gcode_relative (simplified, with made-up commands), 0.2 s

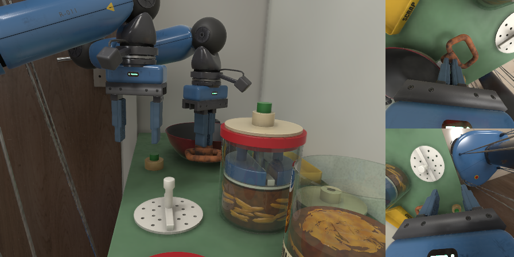R 278 -147 122, 0 0 -100, -94 34 0, 54. L 431 -58 82, 0 0 -100, -88 -48 0, 8. Base. Camera 239 -651 252, 26 94 -23, 96 -26 3

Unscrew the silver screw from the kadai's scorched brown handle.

T2 G91 G1 X0.0 Y0.0 Z0.0 A0.0 B0.0 C10.4 S22.9
